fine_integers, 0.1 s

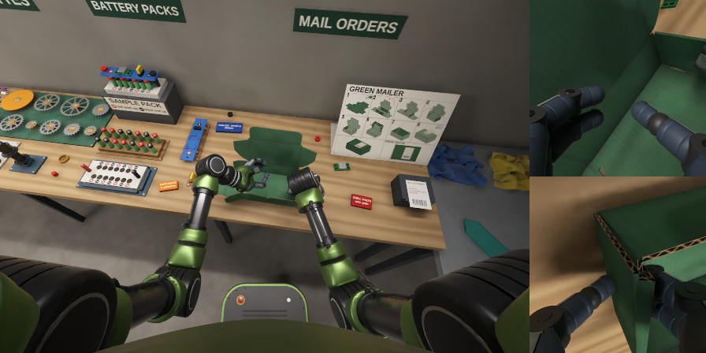R 511 -126 36, 39 24 -89, 17 93 32, 5, tips 0 -10 147, 12 10 146, -12 14 144. L 562 4 114, 61 -60 -52, -79 -41 -46, 23, tips 0 21 145, 12 -20 146, -12 -19 146. Base. Head 0 60. Camera 98 0 878, 50 0 -87, 0 -100 0
51107,-12620,3586,3204,27168,4064,510,0,-1025,14699,1151,1017,14632,-1151,1372,14413,56215,390,11418,20746,-16493,14888,2320,0,2072,14501,1152,-1974,14593,-1151,-1944,14597,0,0,0,8,10498

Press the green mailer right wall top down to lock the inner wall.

51087,-12558,3208,3210,27191,4115,0,0,532,14031,1152,-557,13941,-1151,-46,13788,56110,-3347,12117,15017,-22289,16509,2458,0,2157,14521,1151,-2054,14606,-1152,-2021,14615,0,-6,0,14,10497
